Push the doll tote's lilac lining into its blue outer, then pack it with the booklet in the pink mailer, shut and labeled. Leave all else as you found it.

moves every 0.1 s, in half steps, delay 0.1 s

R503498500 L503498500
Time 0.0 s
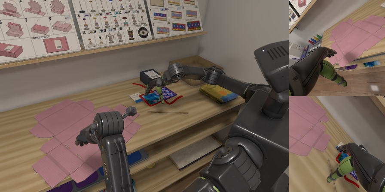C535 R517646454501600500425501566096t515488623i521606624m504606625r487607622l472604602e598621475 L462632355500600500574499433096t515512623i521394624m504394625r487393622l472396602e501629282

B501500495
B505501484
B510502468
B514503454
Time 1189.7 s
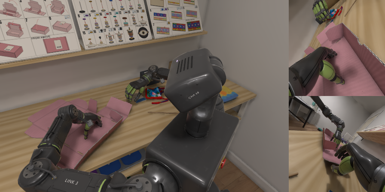C535 R484663472465587465438451439028t515527624i521570625m504570625r488570622l472572609e575627466 L437677420499600502452501412090t510506624i520402626m502400624r488400622l472400605e427628324

R456514516500492503500t501514497i500493499m500495499 Lt505497501
R463516505498492501500t500498501i500499501m500499500 Lt505496501i500501500
R472520492500494500500
R480522483i500503501
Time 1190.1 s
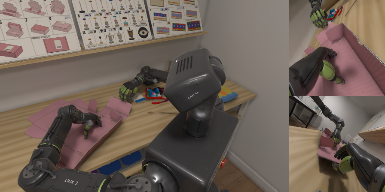C535 R476666474466586462442449436021t515531624i521567625m504568625r488570622l472572609e563629466 L437677420499600502452501412089t510506624i520402626m502400624r488400622l472400605e427628324

R485522479500498500500t500496500 Lt505497501
R488518479500496500500 Lt505498501i501500500
R490514482
R494510487 Li500499500
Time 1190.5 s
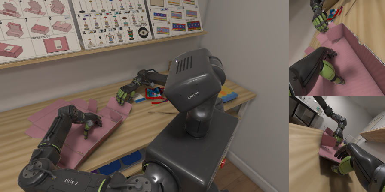C535 R473671470467586462443450435029t515525624i521569626m504569625r488570622l472572609e559632465 L437677420499600502452501412089t510506624i521402626m502400624r488400622l472400605e427628324

R498504491
Lt505499501
hold
Lt505498501
Rt500505500i500494500m500495500r500494500l500495500 Lt505494501i500502500m502502501
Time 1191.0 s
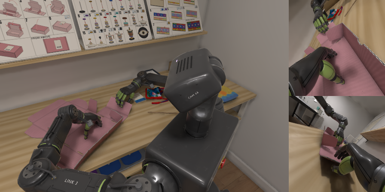C535 R473672469467586462443450435029t515524624i521569626m504569625r488570622l472572609e560633465 L437677420499600502452501412090t510506624i521401626m502400624r488400622l472400605e427628324

L505518491t505493501i500503500
Ri500493500m500495500r500494500l500495500
Rt500504500i500493500m500495500r500494500l500495500 Lt505494501i500501500
Rt500504500i500493500m500495500r500494500l500494500 Lt505496501i500499500
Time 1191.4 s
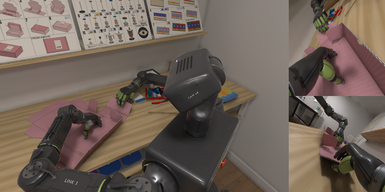C535 R473672469467586462443450435017t515530624i521561626m504563626r488562622l472566609e560633465 L437677419499600502452501412089t510505624i521403626m502400624r488400622l472400605e427628324

Rt500504500i500493499m500494499r500494500l500494500 Lt505497501
Rt500504500i500493499m500494499r500494500l501494500 Lt505498501m502502501
Rt500504500i500494500m500495500r500494500l501494500 Li500499500
Rt500504500m500496500r500494499l500494500 Lt505498501
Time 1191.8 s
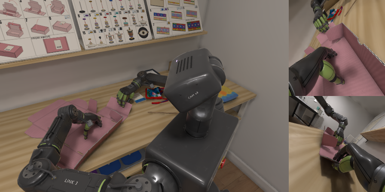C535 R473672469467586462443450435005t515534624i521553625m504556625r488556622l472559609e560633465 L437677419499600502452501412089t510505624i521402626m502400624r488400622l472400605e427628324

Rt500499500m500496500r500499499l500495500
Rt501508497i499494498m500499499r500497499l500493500 Lt505499501
Rt503525490i498486494m500495497r501496498
Rt505539480i498479489m501492495r501494498
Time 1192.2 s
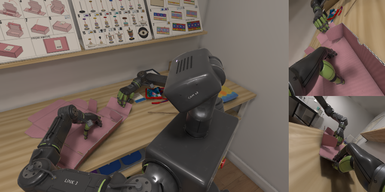C535 R473672469467586462443449435001t515535624i521550626m504553625r487554622l472551610e560633465 L437677420499600502452501412089t510505624i521402626m502400624r488400622l472400605e427628324

Rt506541477i498477488m501490495r501493497l501497499
Ri499476488m501490495l502496498
hold
hold
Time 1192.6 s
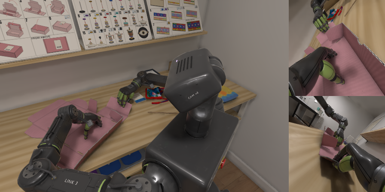C535 R472672469467586461444449434000t515538624i521549625m505552624r487553622l472551610e559633465 L437677420499600502452501412089t510505624i521402626m502400624r488400622l472400605e427628324

Li500499500
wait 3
L505512491t505498501i500501500
L506508492
L505500493t504497501
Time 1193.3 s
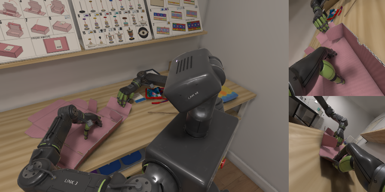C535 R472672469467586461445449434000t515538624i521549625m505552624r487553622l472551610e559633465 L437677419500600501452501412089t512505625i521402626m503399625r488400622l472400605e427628324

L505494493t503497501i500501500
L503492495t502497500
L500490497m500501500
Lt500504499i500498500m500499500
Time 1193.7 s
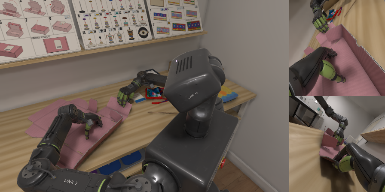C535 R472672469467586461445449434000t515538624i521549625m505552624r487553622l472551610e560633465 L438676419500600500452500412084t515501625i521403626m504401625r488400622l472400605e427628324

hold
hold
hold
R505502496 L499498496
R509502492502504499500 L496498493
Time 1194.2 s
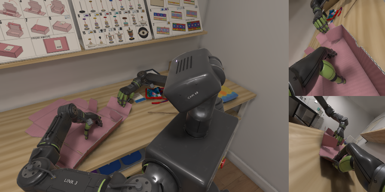C535 R473672469467586461444449434000t515538624i521549625m505552624r487553622l472551610e560633465 L438676419500600500452500412090t514506624i521401626m504401625r488400622l472400605e427627324

R517502486500506497500 L493498488
R524502482500508497500 L490496485502498499500
R527502480500508497500 L489496483e496496485
R528502477500508497500 L489498483500498500500e496492485
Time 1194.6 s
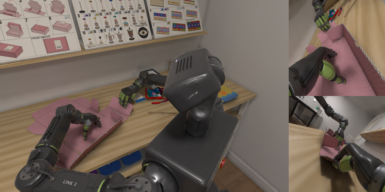C535 R475672467465586463442449436000t515538624i521550625m505552624r487552622l472550609e566633465 L436676417500600500452500412090t514506624i521401626m504401625r488400622l472400605e426627322

R529502476500508497500 L490498485
R529502476499508498500 L491498486
R526502478499508498500 L494498492
R523502481500506497500
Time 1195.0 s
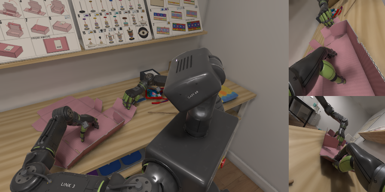C535 R481672463463586465439449439000t515538624i521550625m505551624r487552621l472549609e577632465 L434676414500600500453500412090t514506624i521401626m504401625r488400622l472400605e425626319

R517502486500504497500
R512502490 L500500497
R506502492497502497500 L500504497
L500510497
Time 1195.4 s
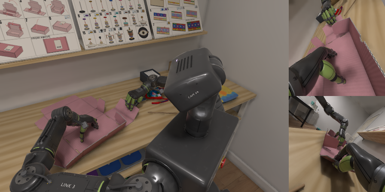C535 R485672460462586466437449441000t515538624i521550625m505551624r487552621l473549609e583631464 L434676414500600500453500412090t514506624i521401626m504401625r488400622l472400605e425627319

R502502496500500497500m499493496l500498499 L500514497
L500516497
L500520497
L499524496m499499501
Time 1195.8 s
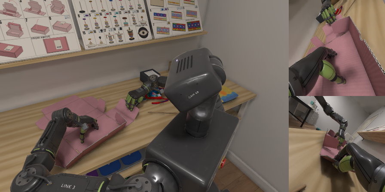C535 R485672460462586466437449442000t515538624i521550625m504552624r487552621l472549609e583631464 L434677414500600502453502412090t515506624i521401626m505401625r488400622l472400605e425628318

hold
Lt501498501
hold
Lm498497501
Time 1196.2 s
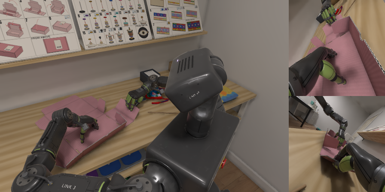C535 R485672460462586466437449442000t515538624i521550625m503552624r487552621l472549609e583631464 L434677414500600502453502412090t515507624i521401626m505402625r488400622l472400605e425628319

Lt501497500
R499496496 L499524493497498500500
R499490493500502497500 Lm498496501
R495476488502502496500m501494497
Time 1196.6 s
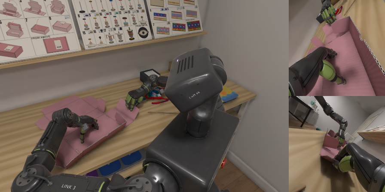C535 R485671460462586467436449442000t515538624i521549625m503551624r487552621l472549609e583631464 L434677414500600502453502412091t514507624i521401626m505402625r488400622l472400605e425628319

R491462484502502493500 Lt501496501m498496502
R485454479505502491500
R478450474508502488500
R473450468508502485500 L499524496t502495501
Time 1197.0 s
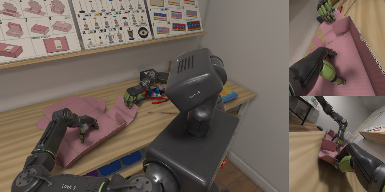C535 R483664457466590471434455440000t515537624i521548625m504551624r487552621l472551609e583628465 L434677414500600502453502412091t514507624i521401626m504401625r488400622l472400605e425628318

R469454463510502484500
R464458457511502483500i498479489r501496498 Lt502495502
R461464454511502483500e455470509 Lt502494502
R456472451511502483500i498480489m501496498l501493498e451468507
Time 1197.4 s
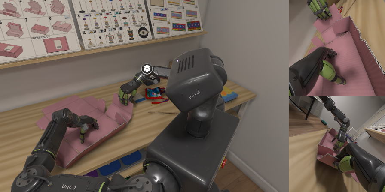C535 R476654450478596482429472435000t514537624i521548625m504551624r487552621l472554610e574621467 L434677414500600503453502412091t514507624i521401626m504401626r488400622l472400605e425628318

R455480449511502483500
R455490449511504483500i498481490 Lt502494501
R456498451510504484500l502490497 Lm498497500
R459506454506504485500 Lt503494501
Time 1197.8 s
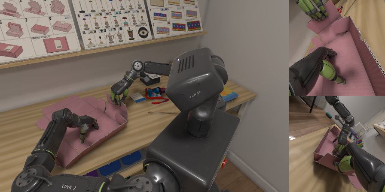C535 R468649441490599494427488433000t514537624i521548625m504551624r488553622l472555611e561615467 L434677414500600503453502412091t514506624i521401626m504400626r488400622l472400605e425628318

R462512458504504486500 Lm498497500
R474516469502504490500 Lt503494501
R483518480500504494500
Lt503494501m498498501
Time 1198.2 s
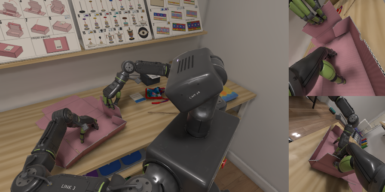C535 R462649435496600498427496432000t514537624i521548625m504551624r488552621l472554611e553613466 L434677414500600502453502412091t514506624i521401626m504399625r488400622l472400605e425628319

hold
R500514497 Lm498499501
Lt504494502
hold
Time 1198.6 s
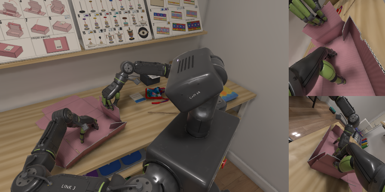C535 R462649434495600499427496432000t514537624i521548625m504551624r488552621l472553611e552613466 L434677414500600502453502412091t514506624i521401626m504400625r488400622l472400605e425628319

Rt508540477r500497499 Lt504493502
Lm498499501
hold
R502512499496504495500 Lt504493501
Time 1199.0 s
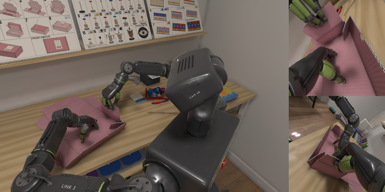C535 R462649434495600499426496432000t514537624i521548625m504551624r487552621l472552611e552613466 L434677414500600502453502412091t515506625i521401626m504400625r488400622l472400605e425628319

hold
hold
Lm498500501
hold
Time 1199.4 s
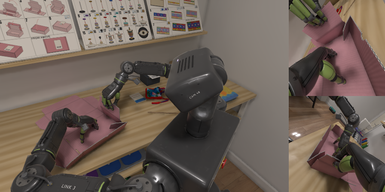C535 R462650434496600499426496433000t514537624i521548625m504551624r487552621l472552610e552613466 L434677414500600502453502412091t515506624i521401626m504400625r488400622l472400605e425628319

hold
hold
R500510497
Rt509540477i498481490m500497499r501496499l501493497 Lm499500501
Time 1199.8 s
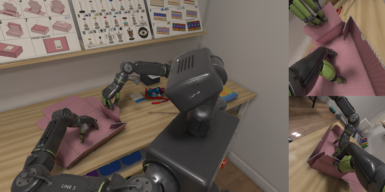C535 R462650434496600499426496433000t514537624i521548625m504551624r487552621l472552610e552613466 L434677414500600502453502412091t515506624i521401626m504400625r488400622l472400605e425628319

Lt504492502
R504510502496504498500
R509510508494504500500
R521508519493504504500 Lm498501501
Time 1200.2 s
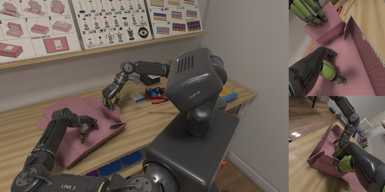C535 R462650435496600498426496433000t515537624i521548625m504551624r487552622l472551610e552613466 L433677414500600502453502412091t515506624i521401626m504400625r488400622l472400605e425628319

R530508530490504506500e550510507 Lt504492501
R537510537486502509500
R542514541486502509500
R539522540486502509500
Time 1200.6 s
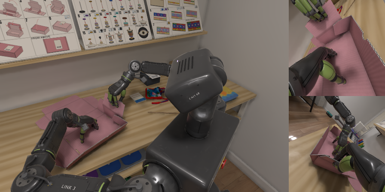C535 R469649443487599490427484434000t515537624i521549625m504551624r487552622l472549609e565616468 L433677414500600502453502412091t515506624i521401626m504400625r488400622l472400605e425628319

R535526536486502509500 Lt504491502
R529528528490502506500 Lm498502502
R520524517493502504500
R508518506
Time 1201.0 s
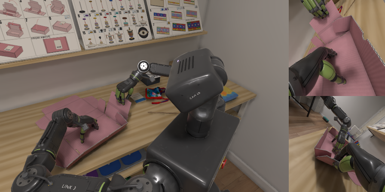C535 R475652449480597484428474435000t515537624i521548625m504551624r487552622l472549609e572619467 L434677414500600502453502412091t515506624i521401626m504400625r488400622l472400605e425628319

hold
Lm498501501
hold
Rt508538480i498483491m500498499l501496498
Rt503518494i499492497m500499500r500499499l501498499 Lt504490502
R498510494t500499500i500501500m500501500r500501500l500501500
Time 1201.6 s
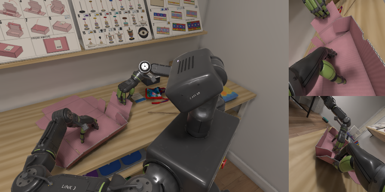C535 R476652450479596484428474436000t515537624i521548625m504551624r487552622l472550609e574620467 L434677414500600502453502412090t515506624i521401626m504401626r488400622l472400605e425628318

Rt500498500i500503500m500503500r500503500l500502500
Rt501497499i500508501m500505500r500505500l500503500
Rt501490499i501520500m500513501r500515500l499517500
Rt501486499i501525499m500515501r500512500l499519500
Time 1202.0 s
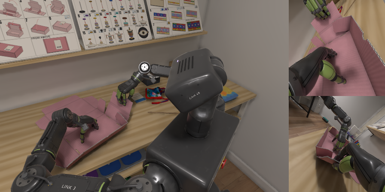C535 R476654449480597483428474436004t514532624i521548625m504554624r487554621l472551609e574620467 L434677414500600502453502412090t515506624i521401626m504400625r488400622l472400605e425628319

Rt500491500i500515499r500510500l501516500
Rt500499501i500506500r500505500
Lm498502501
Ri500499500m500501500r500502500
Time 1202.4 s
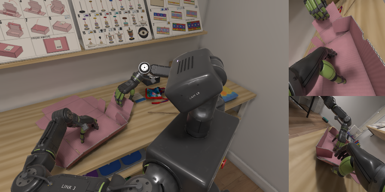C535 R476654449480597483427474436032t515522624i521570625m504568625r487568621l472571609e574620467 L434677414500600502453502412090t515506624i521401626m504400625r488400622l472400605e425628319

hold
Rt500501500
hold
Lt503491501m498502500
R498496501
R500490503
R503478503502500499500 Lt503490502
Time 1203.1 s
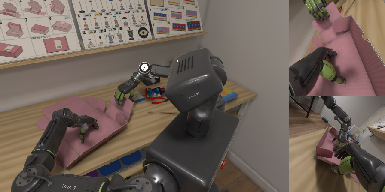C535 R476653450480597483427474436030t515524625i521569625m504569625r487570621l473572609e574620467 L434677414500600502453501412091t515506624i521401626m504400624r488400622l472400605e425628319

R505464506502500496500
R508454509503500495500 Lm498502502
R508450509505500496500e501474502
R506458508503500497500e498476501
